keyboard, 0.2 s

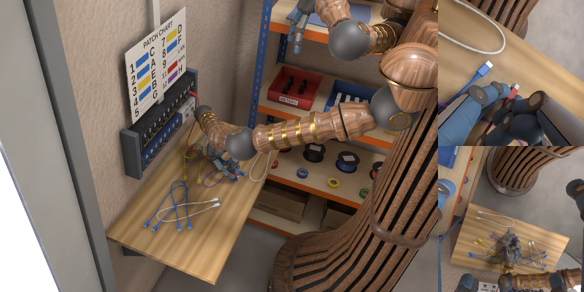R 384 662 1341, 13 97 -21, -71 -5 -70, 195, tips 0 -110 179, 109 0 179, 0 109 179, -109 0 179. L 127 1212 1202, 48 79 -37, 63 -61 -48, 0, tips 0 -20 150, 13 -2 181, 0 24 107, -13 -2 182. Base. Camera 1254, 3 66 75, 100 -5 0

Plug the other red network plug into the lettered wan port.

L> d1 r14 s1
